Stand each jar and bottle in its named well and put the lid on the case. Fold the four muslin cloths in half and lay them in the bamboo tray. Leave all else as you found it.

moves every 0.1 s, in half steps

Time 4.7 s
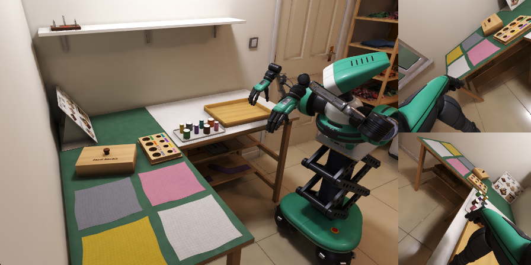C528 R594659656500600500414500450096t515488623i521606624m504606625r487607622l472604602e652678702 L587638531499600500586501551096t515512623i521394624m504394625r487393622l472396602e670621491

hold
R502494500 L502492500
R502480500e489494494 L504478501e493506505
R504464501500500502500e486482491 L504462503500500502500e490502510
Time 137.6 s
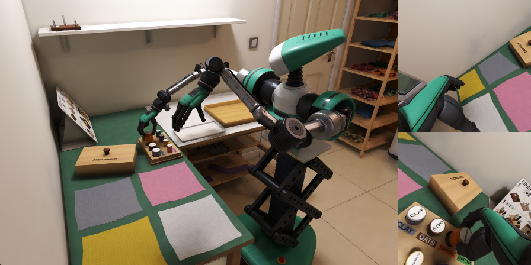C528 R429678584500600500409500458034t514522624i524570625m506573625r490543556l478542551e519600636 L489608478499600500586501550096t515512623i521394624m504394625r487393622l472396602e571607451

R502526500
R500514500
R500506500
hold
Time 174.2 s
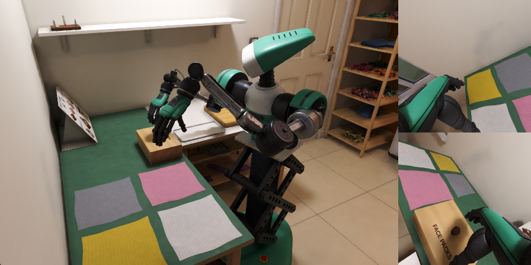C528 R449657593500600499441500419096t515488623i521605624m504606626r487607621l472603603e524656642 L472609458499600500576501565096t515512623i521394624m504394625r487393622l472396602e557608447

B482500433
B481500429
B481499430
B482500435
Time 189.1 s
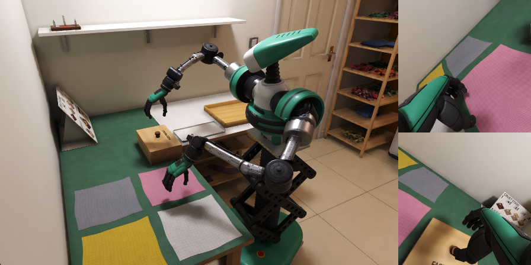C528 R444642572500600499405499468056t515511624i521582625m504582625r488583622l472585609e512584652 L474687489500600500596500529056t515489624i521418626m504418625r488417622l472415609e567646446

R484494578496516497500e533516539
R488498579495516497500e536524542
R492504578493518494500e536532542
R497510575491516492500e535540540
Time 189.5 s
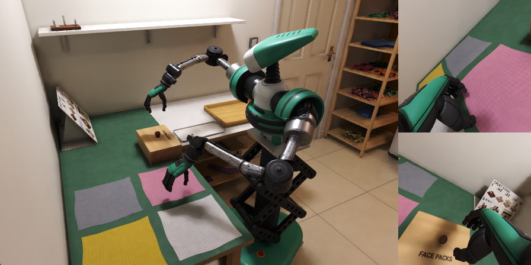C528 R442642588502600494402501480056t515511624i521582625m504582625r488583622l472585609e519590661 L474687489500600500596500529056t515489624i521418626m504418625r488417622l472415609e567646446

R501516566489514492500e535548540
R505522554487512491500e528556532
R508530540486510489500e520564524
R508536522486506489500e515570517
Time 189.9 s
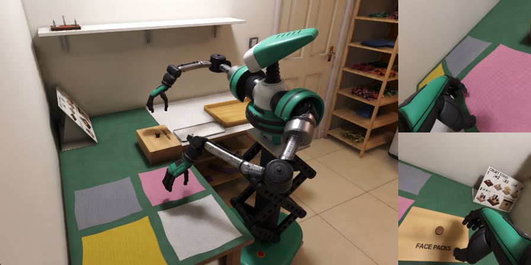C528 R443647598508599485401506487056t515511624i521582625m504582625r488583622l472585609e526602668 L474687489500600500596500529056t515489624i521418626m504418625r488417622l472415609e567646446

R505538505486504491500e502570509
R504540489487502491500e496570499 Le500502500
R504538472489500492500e484568489
R502532451491494494500e474570478
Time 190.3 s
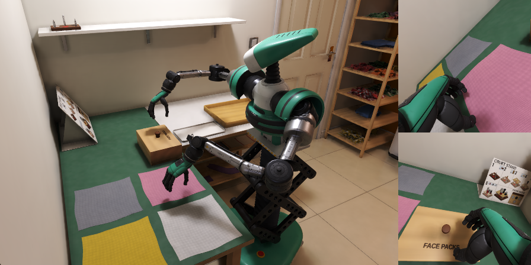C528 R444655596514596475401511488056t515511624i521582625m504582625r488583622l472585609e525617668 L474687489500600500596500529056t515489624i521418626m504418625r488417622l472415609e567646446

R503528435493490496500e467564471
R504522419496488497500e457554461
R507514407498484500500e452546454
R510502402502482502500e449534449
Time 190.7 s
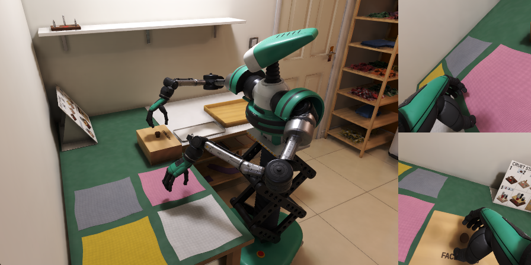C528 R445660578519595473403513477056t515511624i521582625m504582625r488583622l472585609e516629660 L474687489500600500596500530056t515489624i521418626m504418625r488417622l472415609e567646446

R514498399503480505500e448522445
R515490397505478507500e446512442
R516484401506478509500e449502441
R519480408510480512500e453494441
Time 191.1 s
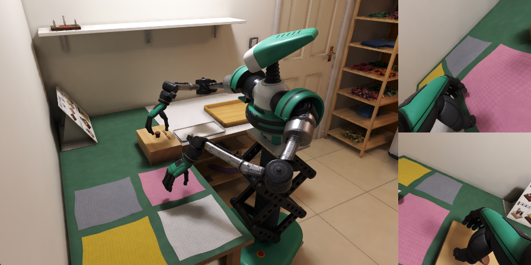C528 R448658559518596480407510465056t515511624i521582625m504582625r488583622l472585609e505633648 L474687489501600500596500530056t515489624i521418626m504418625r488417622l472415609e567646446

R521476417512480513500e456484444
R521478425512482513500e461480449
R519478435511484515500e467478452
R517478444511486515500e472476458
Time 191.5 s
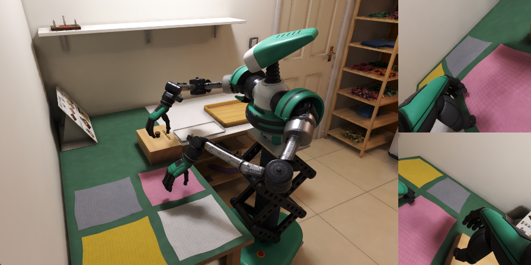C528 R452653542509599492412504452056t515511624i521582625m504582625r488583622l472585609e496629637 L474687489500600500596500529056t515489624i521418626m504418625r488417622l472415609e567646446

R515480454510488512500e477476463
R513484464510490512500e482478468
R510486471508492510500e487482475
R508490479505494507500e491486482
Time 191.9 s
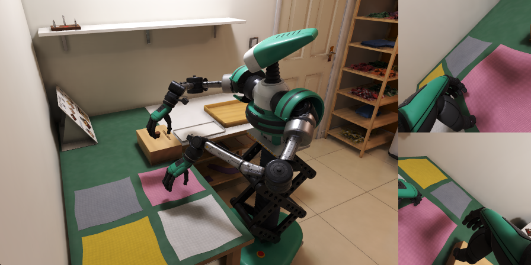C528 R454650535502600499415501447056t515511624i521582625m504582625r488583622l472585609e492624629 L474687489500600500596500529056t515489624i521418626m504418625r488417622l472415609e567646446

R505494487503496505500e494488489
Re497494495
hold
hold
hold
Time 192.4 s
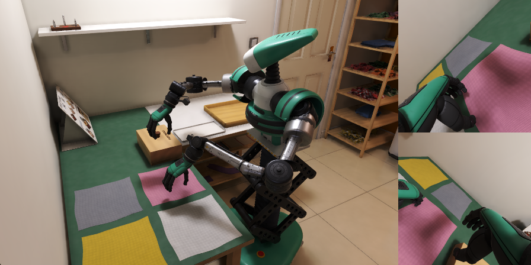C528 R454650533500600500416500446056t515511624i521582625m504582625r488583622l472585609e491623628 L474687489500600500596500529056t515489624i521418626m504418625r488417622l472415609e567646446

hold
R502512500
R500528500
R500548500
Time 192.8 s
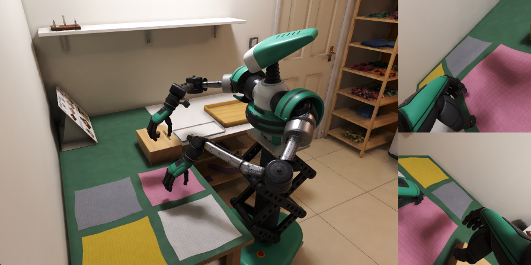C528 R454654533500600500416500446056t515511624i521582625m504582625r488583622l472585609e492624628 L474687489500600500596500529056t515489624i521418626m504418625r488417622l472415609e567646446

R500560502
R502570502
R502574500
R502574500
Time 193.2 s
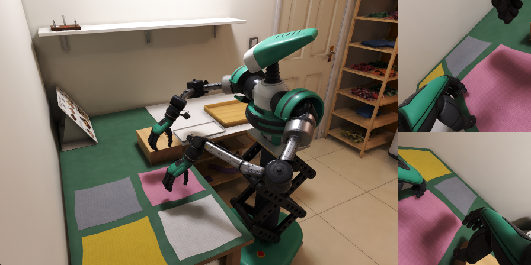C528 R454669534500600500416500446056t515511624i521582625m504582625r488583622l472585609e493629630 L474687489500600500596500529056t515489624i521418626m504418625r488417622l472415609e567646446

R500574500
R500572502
R500566502e508516502
R502552502
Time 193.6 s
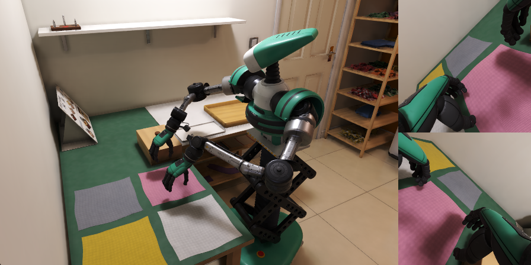C528 R454683534500600500416501446056t515511624i521582625m504582625r488583622l472585609e495635630 L474687489500600500596500530056t515489624i521418626m504418625r488417622l472415609e567646446

R500536500500500502500
R500522500
R500506500
hold
hold
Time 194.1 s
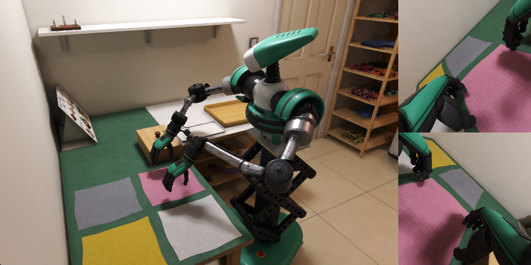C528 R454687534500600500416500446056t515511624i521582625m504582625r488583622l472585609e496636630 L474687489500600500596500529056t515489624i521418626m504418625r488417622l472415609e567646446

hold
hold
R500498500
hold
R502498500
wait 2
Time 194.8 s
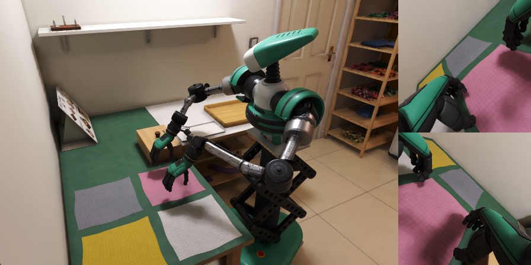C528 R454687534500600500416500446056t515511624i521582625m504582625r488583622l472585609e496636630 L474687489500600500596500529056t515489624i521418626m504418625r488417622l472415609e567646446

R500506500 L500506500
R500512498 L500514500
R500522498 L502524502
R500528498 L502528502500500502500
